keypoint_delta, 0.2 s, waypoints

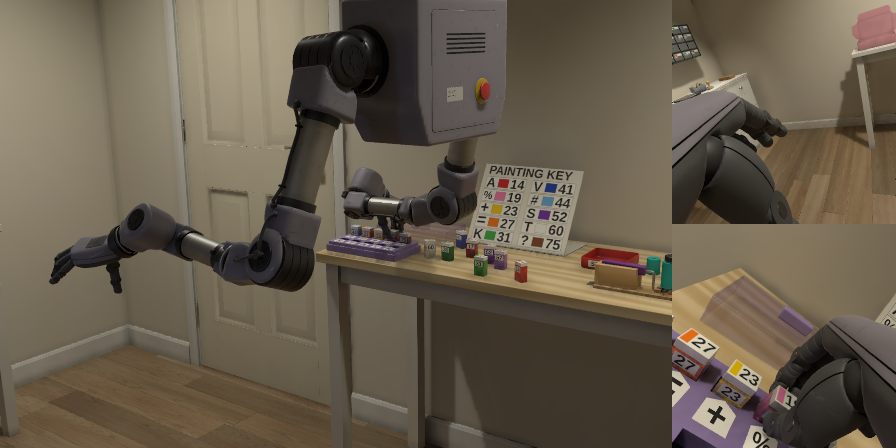R 143 521 2160, 13 97 19, 60 -23 77, 13, tips 15 31 125, 22 60 126, 5 60 126, -12 42 56, -28 40 51. L -517 450 1544, -30 87 39, 94 34 -5, 96, tips 15 12 123, 26 -105 124, 5 -106 125, -16 -106 122, -40 -102 103. Base. Camera 572, -1 22 98, 100 3 0

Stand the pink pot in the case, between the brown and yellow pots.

R499503503509497506493503486t502519494i499491497m500492497r500500500l500500500 L500500500 B500500500
